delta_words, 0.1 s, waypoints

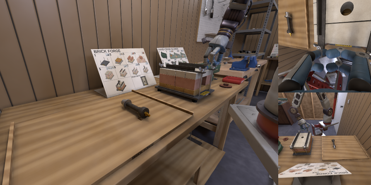R 332 97 637, -40 91 -13, 66 39 64, 0, tips 1 2 146, 18 11 109, -18 11 109, -18 -11 109. Base. Camera 1096, 0 34 94, 100 1 0

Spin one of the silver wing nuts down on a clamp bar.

R left 6 near 23 tipnear 1 cw 1t499501499i500500500m500500500r500500500 B500500500
